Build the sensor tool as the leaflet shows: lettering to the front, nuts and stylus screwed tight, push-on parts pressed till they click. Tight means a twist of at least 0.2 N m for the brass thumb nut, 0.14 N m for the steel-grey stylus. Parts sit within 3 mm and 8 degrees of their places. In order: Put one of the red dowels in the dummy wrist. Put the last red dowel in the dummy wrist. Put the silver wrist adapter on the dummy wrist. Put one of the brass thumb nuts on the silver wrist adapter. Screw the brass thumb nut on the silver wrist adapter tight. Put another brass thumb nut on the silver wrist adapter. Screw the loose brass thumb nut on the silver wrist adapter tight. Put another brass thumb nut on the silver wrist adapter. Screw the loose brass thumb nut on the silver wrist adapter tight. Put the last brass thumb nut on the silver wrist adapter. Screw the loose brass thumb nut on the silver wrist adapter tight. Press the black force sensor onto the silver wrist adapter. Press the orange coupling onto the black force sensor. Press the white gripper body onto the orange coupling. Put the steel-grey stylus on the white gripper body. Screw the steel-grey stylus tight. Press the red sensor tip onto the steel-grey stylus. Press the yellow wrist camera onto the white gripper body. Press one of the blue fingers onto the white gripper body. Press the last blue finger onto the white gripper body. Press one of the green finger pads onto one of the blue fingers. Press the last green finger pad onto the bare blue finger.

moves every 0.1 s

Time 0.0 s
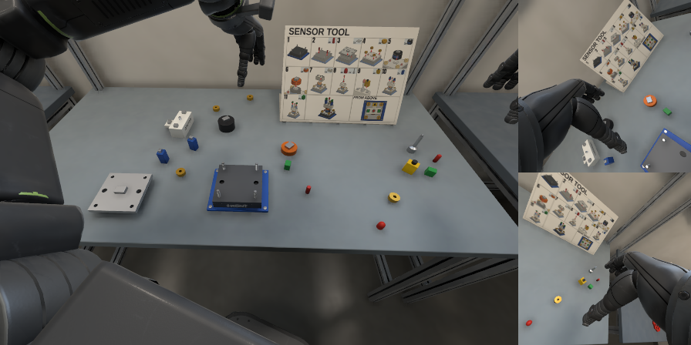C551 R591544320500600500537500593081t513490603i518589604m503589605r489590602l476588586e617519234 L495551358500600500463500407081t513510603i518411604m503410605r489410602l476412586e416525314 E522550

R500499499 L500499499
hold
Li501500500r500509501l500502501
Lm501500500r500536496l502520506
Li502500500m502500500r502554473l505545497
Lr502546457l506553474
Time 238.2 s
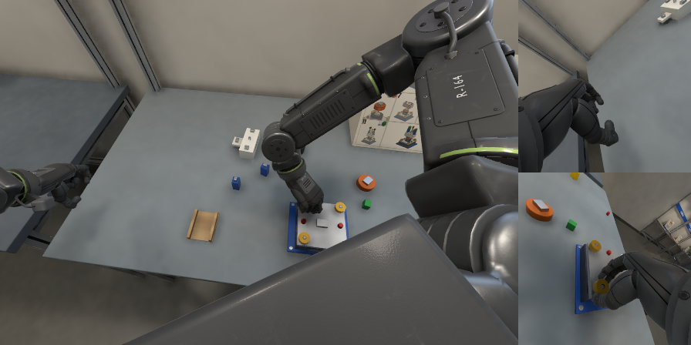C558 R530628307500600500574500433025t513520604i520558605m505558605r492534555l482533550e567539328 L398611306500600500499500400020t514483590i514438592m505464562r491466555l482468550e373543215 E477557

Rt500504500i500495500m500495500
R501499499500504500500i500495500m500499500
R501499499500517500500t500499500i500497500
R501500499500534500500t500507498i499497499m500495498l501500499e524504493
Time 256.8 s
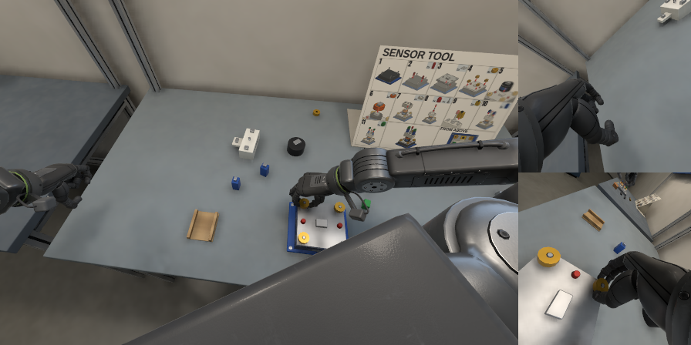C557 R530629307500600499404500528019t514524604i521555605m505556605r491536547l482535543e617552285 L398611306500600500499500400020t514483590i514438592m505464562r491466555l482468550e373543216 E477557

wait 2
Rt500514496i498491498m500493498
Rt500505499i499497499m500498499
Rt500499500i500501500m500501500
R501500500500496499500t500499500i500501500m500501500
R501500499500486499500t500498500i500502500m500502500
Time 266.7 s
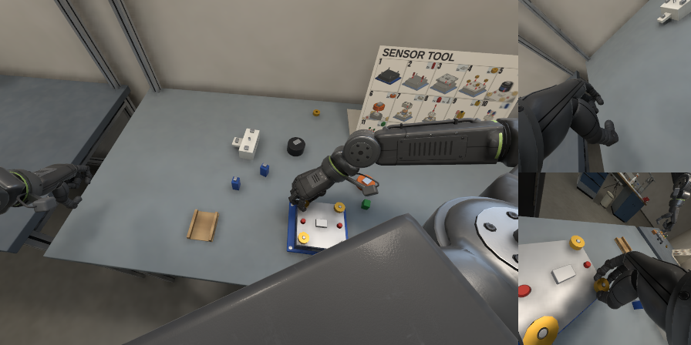C557 R530629307500600500404500471015t508527603i525550605m502558606r489548602l477550592e613553293 L398611306500600500499500400020t514483590i514438592m505464562r492466555l482468550e373543216 E477557

Rt511528487i490483492m502483493
hold
Rt513529486
hold
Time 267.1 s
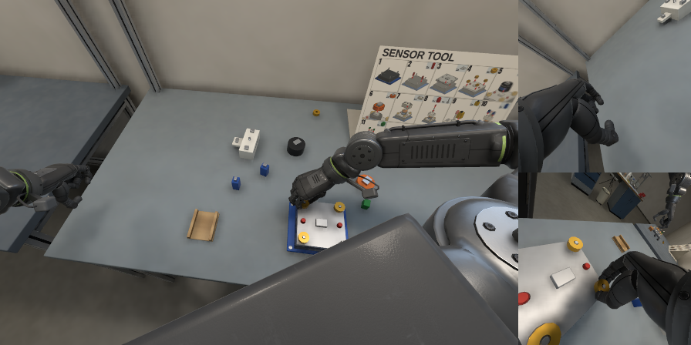C557 R530629307500600500404500473019t511525604i517556606m504556606r489548602l477550592e614553292 L398612306500600500499500400020t514483590i514438592m505464562r492466555l482468550e373543216 E477557

R501499503500501500500
R502499503500507500500t510531485i500477491m500486494
R502500503500514500500
R502500502501520500500i499475490
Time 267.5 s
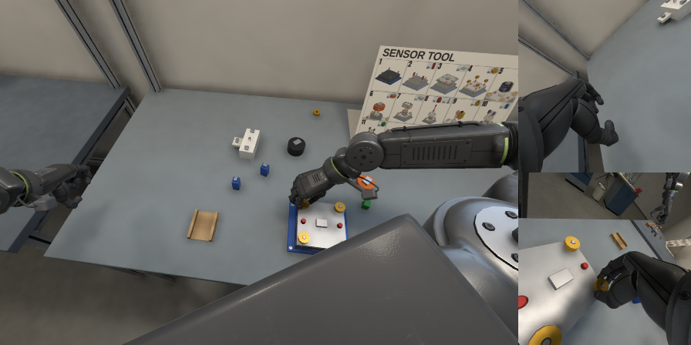C557 R530629308500600500402500481018t512525604i521555606m504556606r489548602l477550592e614553291 L398612306500600500499500400020t514483590i514438592m505464562r491466555l482468550e373543216 E477557

R502500501501522500500
R502500501501517500500t510530486i495475489m500485494
R502500501
hold
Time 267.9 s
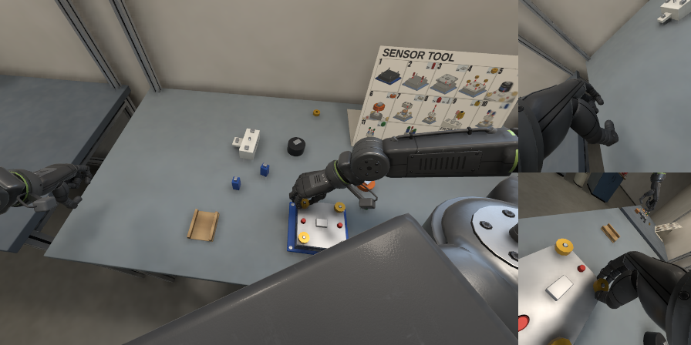C557 R530629308500600500400500497018t510525603i521555606m504557606r489548602l477550592e616552289 L398611306500600500499500400020t514483590i514438592m505464562r491466555l482468550e373543216 E477557

Rt513530485m500484493
hold
hold
Rt511523491i496479491m501488495
Rt504508498i498493498m501497499
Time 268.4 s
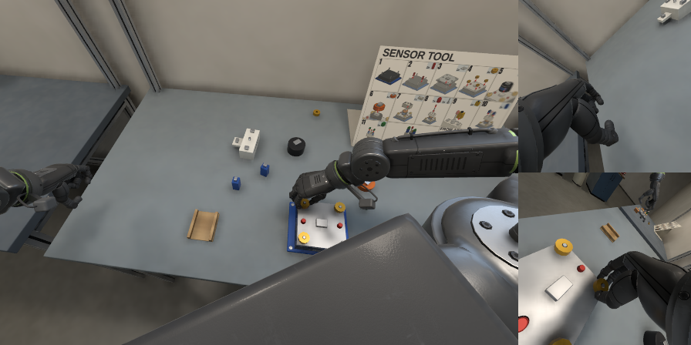C557 R530629307500600501400500498018t511525604i521555606m502556606r489548602l477550592e616552288 L398612306500600500499500400020t514483590i514438592m505464562r492466555l482468550e373543216 E477557

R500500500t500499500i500501500m501501500r500501500
R498500498t500499500i500501500m501502500r500502500l500502500
R498500498500500500500t500498500i500501500m500502500r500503500l500503500
Rt501498500i500502500m500503500r500503500l500504500
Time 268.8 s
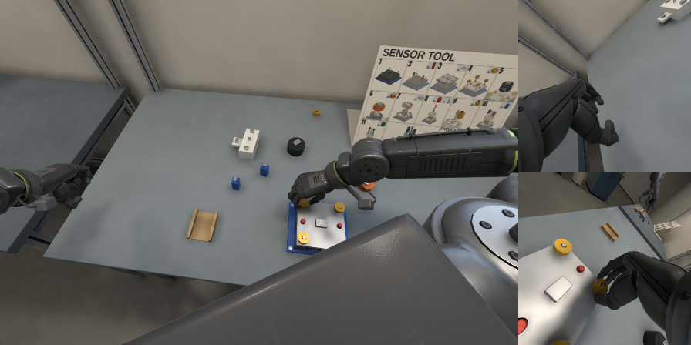C558 R530629307500600501400500498024t510522604i521557606m503558606r489550602l477552592e615552288 L398611306500600500499500400020t514483590i514438592m505464562r491466555l482468550e373543216 E477557

R499499498500499500500t501495500i500506500m500505500r500507500l500507500
R500499498t502493500i498506499m500505499r500508500l500511500
Rt503494500i497504499m500502499r500509500l500509500
Rt502497500r500507500l500506500
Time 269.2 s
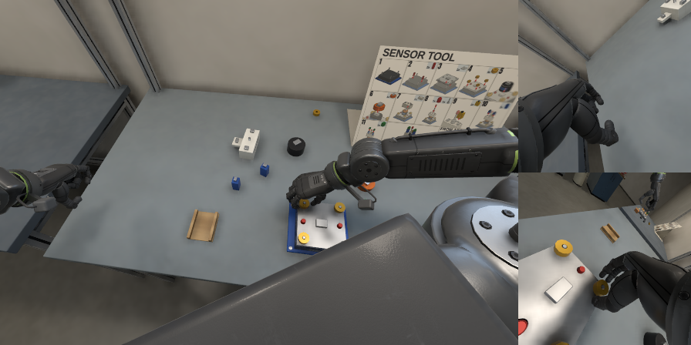C558 R530629307500600501400500497035t512516604i519563605m503563605r489559602l477563592e616552288 L398611306500600500499500400020t514483590i514438592m505464562r491466555l482468550e373543216 E477557

Rt501500501i498500500
R500500499
Rl500501500
Rt500501500
R500498499t500499500i500501500m500501500r500502500l500502500
